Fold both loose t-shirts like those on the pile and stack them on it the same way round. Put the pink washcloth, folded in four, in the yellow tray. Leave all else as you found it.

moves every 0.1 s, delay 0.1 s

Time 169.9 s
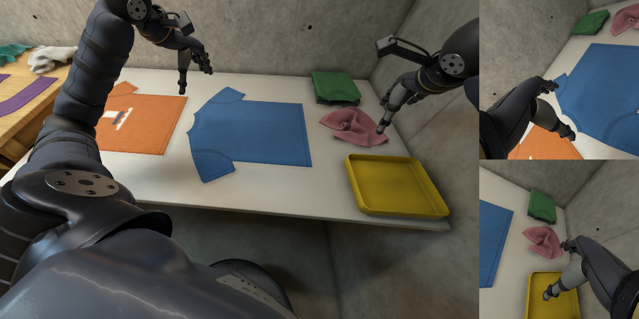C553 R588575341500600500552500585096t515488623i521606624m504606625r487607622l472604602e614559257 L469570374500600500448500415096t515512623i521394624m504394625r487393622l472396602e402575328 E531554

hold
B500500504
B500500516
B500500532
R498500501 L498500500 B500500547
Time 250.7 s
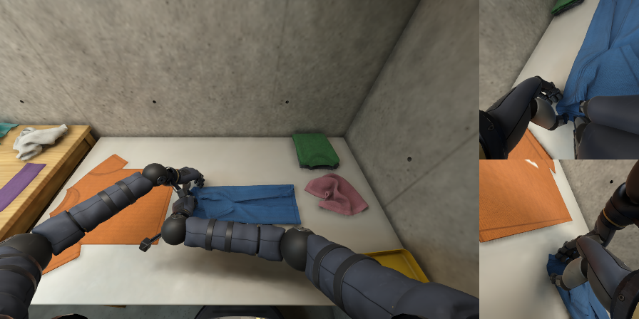C548 R452664328520596518454493588034t513523624i521571626m504571625r488572622l472573609e534616285 L453664357500600500435501424034t515478624i521429625m504429626r488428622l472426609e388601278 E500549

Rt503499501
Rt502503501i500495500m500496500r500495500l500496500 Lt500495500i500503500m500505500r500505500l500505500
Rt502504501m500495500l500495500 Lt500494500i500504500m500506500r500506500
R502504500t502505500i500494500m500495500r500495500l500495500 Li500504500m500506500r500506500l500505500
Rt502507500i500494500m500495500r500495500l500495500 Lt500495500i500505500m500506500r500506500l500505500
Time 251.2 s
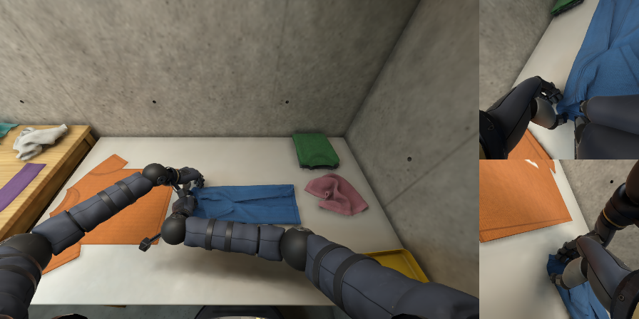C548 R452663328520596518454493588029t513524625i521567626m504567625r488568622l472569609e534616285 L453664357500600500435501424026t515473625i521431625m504434626r488433622l472431609e388601278 E500549

Rt502507500i500494500m500495500r500495500l500494500 Lt500495500i500505500m500506500r500506500l500505500
Ri500494500m500495500r500495500l501494500 Li500505500m500506500r500506500l500505500
Rt502507500i500493500m500495500r500494500l501494500 Lt500495500i500505500m500506500r500506500l500505500
Rt502507500i500493500m500495500r500494500l500494500 Lt499495500i500505500m500506500r500506500l500505500
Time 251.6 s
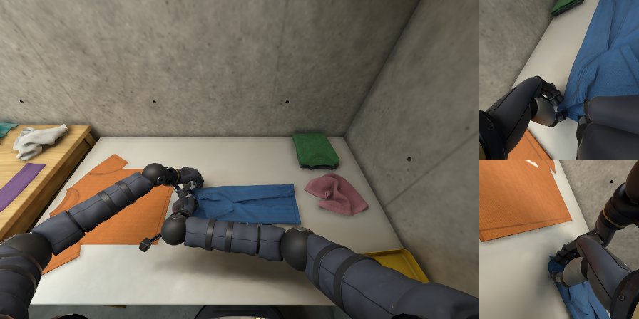C548 R452663328520596518454493588018t513528625i521561626m504561625r488562622l472562609e534616285 L453664357500600500435501424016t516469625i521436625m504441626r488440622l472436609e388601278 E500549

R501504501t502508499i500492499m500495500r500494500l500494500 Lt499494500i500505500m500506500r500506500l500505500
Rt502507500i500491499m500494500r500494500l500494500 Lt499493499i500506500m500506499r500506499l500505500
Rt501507500i500490499m500494500r500494500l500494500 Lt500493499i500506500m500507499r500506499l500505500
Rt501506500i500490498m500494500r500494500l500494500 Lt500493499i500506499m500506499r500506500l501505500
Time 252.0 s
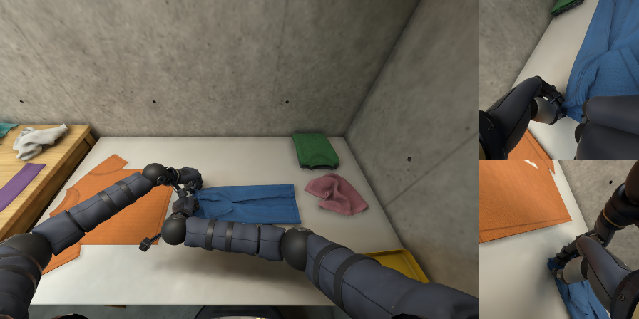C548 R452663328520596519454492588005t514536625i521557627m504555626r488554622l472555610e534616285 L453663357501600500435500424005t515465625i521442626m504448626r488448622l472443609e388601278 E500549

Rt501508499i500490497m500494499r500494500l500495500 Lt500493499i500507499m500505499l501505500
Rt501505499i499495499m500493499 Lt500498499m500504499l500505500
Rt502518494i498488496m500494497 Li500506499l500504500
Rt504532486i497480492m501491495 Lt500489497i500505498m500504498l500503500
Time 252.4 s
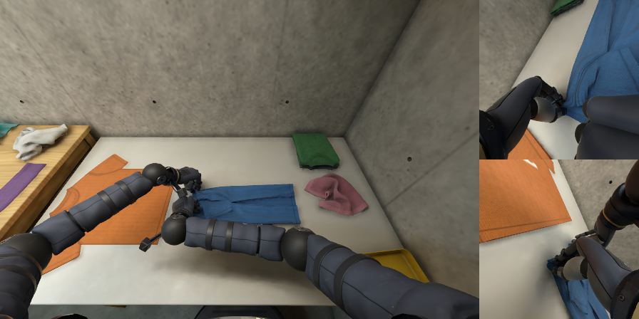C548 R452663328520596519454492588001t514537626i522553627m504552627r487548622l472549610e534616285 L453663357500600500435500424002t515465625i521446626m504450626r488453622l472449609e388601278 E500549

Rt506542477i497474488m501488492 Lt502473490i499511495m501507496
Lt504461482i498517492m501510494
Ri497476488 Lt505458478i498520490m502512493
hold
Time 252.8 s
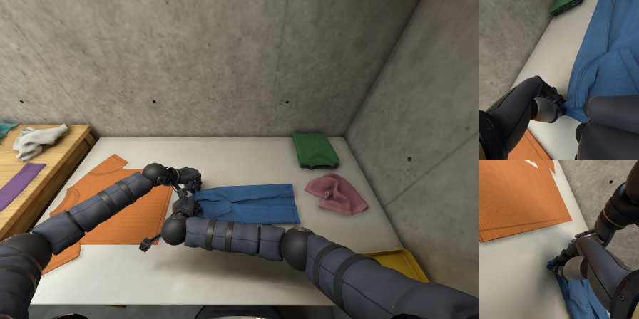C548 R452664328520596518454493588000t513540625i521551626m502551625r488547622l472549610e534616285 L453664357500600500435500424000t516463625i525447626m502450626r488453622l472451609e388601278 E500549

hold
Rt507539479 Lt505459478i496521490m504513493
hold
hold
R505494500501502501500e507497506 L503493501500499502500
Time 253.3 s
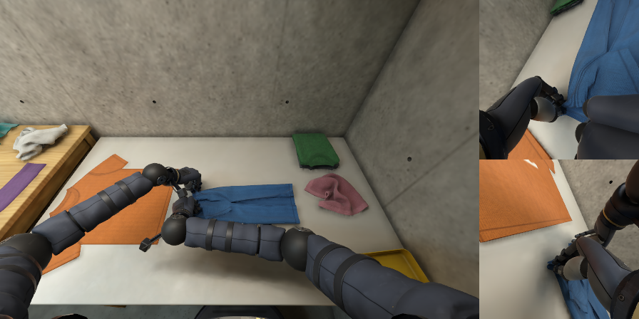C548 R452664328520596519454492588000t513541625i521552626m502551625r488547622l472549610e535616285 L453664357500600500435500424000t515462625i523447626m502450626r488453622l472451609e388601278 E500549

R510485500502503503500e514494513 L508483501499499503500i496522490
R513479500503503504500t506535481i497477489m503490495e517496511 L513477502499499503500t505459478
R514477499503502504500t505528487i498481492m503492496 L515476501500498504500
R516476499503503504500t504520492i498485494m502494497e518504499 L516476500500498504500t505458478
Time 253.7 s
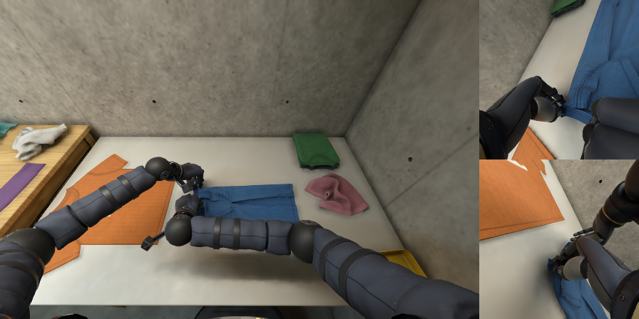C548 R457656327515596522458487590000t513541625i521552626m503551626r488547622l472549610e541614289 L458655357495600499437496423000t515462625i522447626m502450626r488453622l472451609e390600280 E500549

R518477500503503504500e518505498 L517477500500499503500i497522489
R519478500503503504500t504522491 L519478501500499502500
R521478500502503504500t504521492 L522478501501499502500
R525477499502503504500i498486495 L525477501501499502500
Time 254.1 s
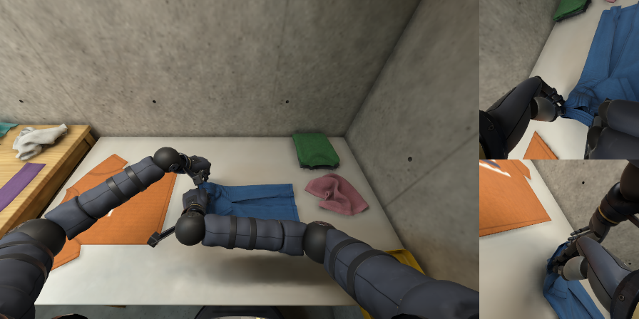C548 R465645327510596525463480591000t513540625i522552626m503552626r488547622l472549610e550616288 L466645357492600500438495422000t514462625i521447626m502450626r488453622l472451609e394599286 E500549

R528477499502503504500 L527477500501499503500
R530478499502503505500t504523491i498485494 L530476500
R532478500501503505500t504521492i498486494e531497501 L533477500501499502500
R535477500501503505500e533495501 L535478500501499502500
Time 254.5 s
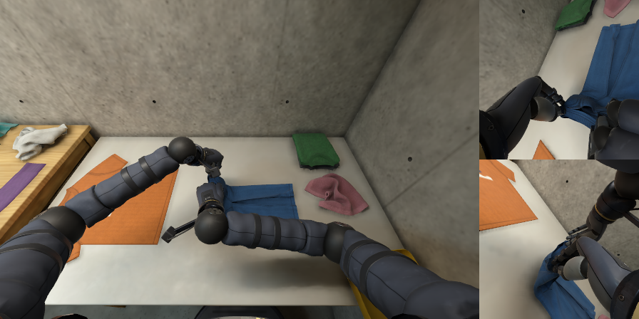C548 R478636327504596527469475592000t514541625i524552626m503552626r488547622l472549610e562616288 L478635357488599501440494421000t514462625i521447626m502450627r488453622l472451609e403599294 E500549

R538477500502504505500e535495498 L538477500501500502500
R540478499501504505500t503522491i497485494 L540477500501500503500
R539479500501503504500t504525489i497483493m502492496 L539478499501499502500
R525486500t503520492i497486494m502493497 L525486499501499501500
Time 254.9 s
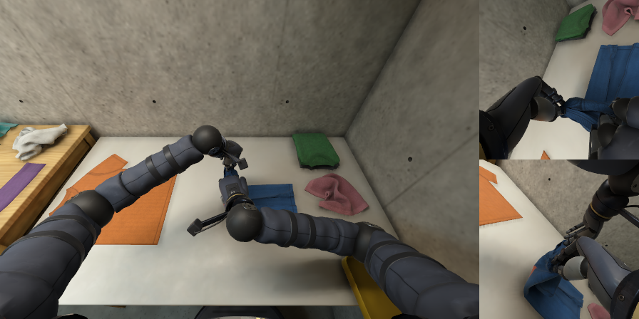C548 R494626327499596530476471593000t514541625i524552626m503552626r488547622l472549610e578613286 L495625357485599502440493420000t514462625i521447626m502450627r488453622l472451609e417597303 E500549

R508495500500501501500
hold
hold
Lm504514493
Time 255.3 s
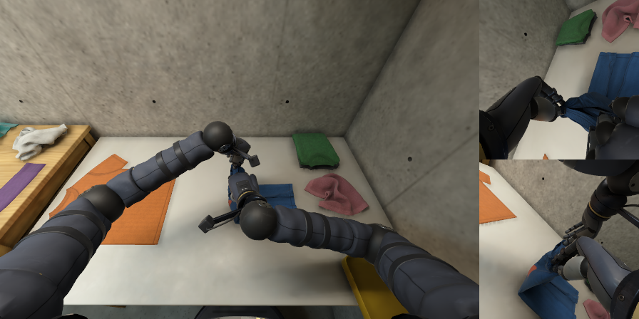C548 R497624327498596530477471593000t514541625i524552626m504552626r488547622l472549610e580613285 L497624357485599503441493420000t514462625i521447626m502450627r488453622l472451609e420596304 E500549

hold
R502500499 L502500500
L501500500
hold
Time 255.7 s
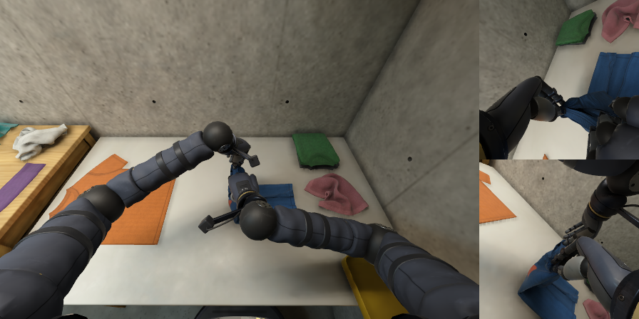C548 R497624327498596530477471593000t514541625i524552626m504552626r488547622l472549610e580613285 L497624357485599503441493420000t514462625i521447626m501450627r488453622l472451609e419596304 E500549

R500500500
hold
hold
hold
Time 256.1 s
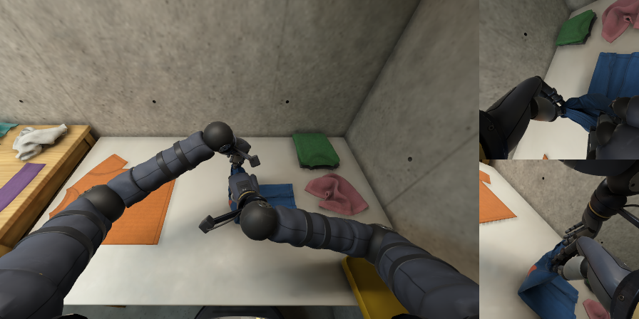C548 R497624327498596530477471593000t514541625i524552626m504552626r488547622l472549610e580613285 L497624357485599503441493420000t514462625i521447626m501450627r488453622l472451609e419596304 E500549

hold
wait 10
R516504500501505502500 L516504500500501501500
R532508499501510504500e527501481 L532508501500502502500
R540511499501512506500e532500477 L541510500500502503500
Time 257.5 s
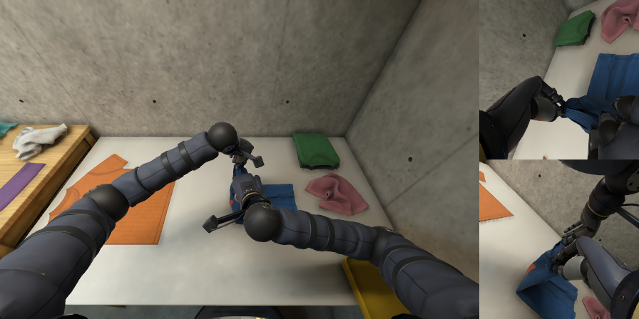C548 R504626327498595530484470594000t514541625i524552626m504553626r488547622l472549610e586613281 L504626357484599503440492421000t514462625i521447626m501450627r488453622l472451609e426597305 E500549

R539512500502512506500e530499476 L539511500
R534513499503511505500e527498476 L534513500500501502500
R530514499503511504500e525496477 L530514501501502502500
R528515499502509503500 L529515501
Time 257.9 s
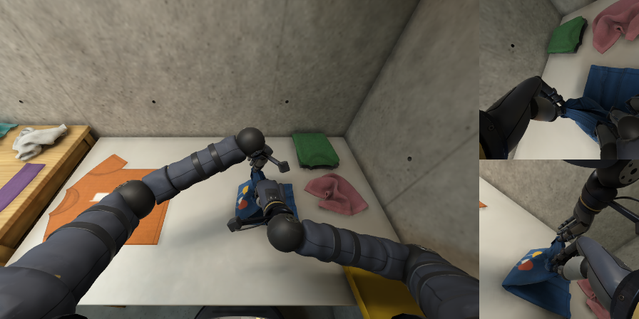C548 R518632327495594535503466594000t514541625i524552626m504553626r488547622l472549610e598612271 L519632357480598503438490422000t514462625i521447626m501450627r488453622l472451609e440597307 E500549

R528516499502508503500 L529515501501501501500
R527517499502508503500 L527517500500500502500e525496502
R525518500502507502500 L525518500e521489506
R523520500502506502500 L523519501501500501500e519485507
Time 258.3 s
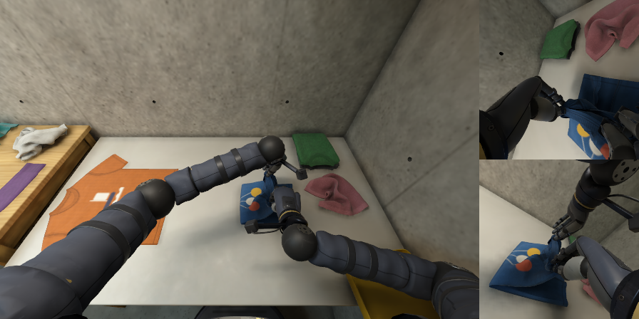C548 R530639327496592538515463592000t514541625i524552626m504553626r488547622l472549610e606610262 L530639357478597503438489422000t514462625i521447626m501450627r488453622l472451609e450594308 E500549

R521521500502506502500 L521520501e520485506
R520522499503505501500 L520522500500500501500e521486504
R520524499503504501500 L520523500500500501500e523488501
R518526499502504501500 L518525501e524496496
